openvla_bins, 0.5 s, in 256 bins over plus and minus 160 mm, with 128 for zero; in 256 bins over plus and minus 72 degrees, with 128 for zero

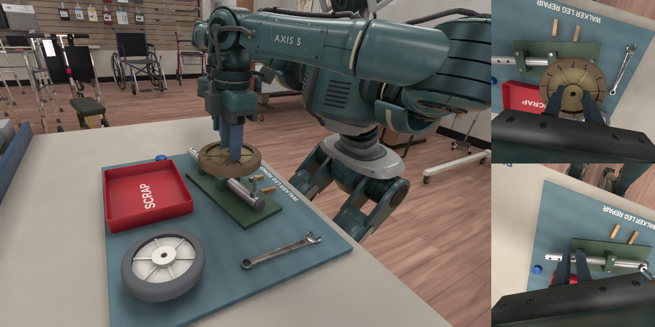R -67 -98 684, -5 87 49, 85 30 -44, 12. L -30 -29 508, -5 87 49, 46 45 -76, 34. Base. Camera 382, 5 -87 -48

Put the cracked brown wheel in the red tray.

128 128 128 128 128 128 0 38 141 145 128 128 128 0 128 128 128
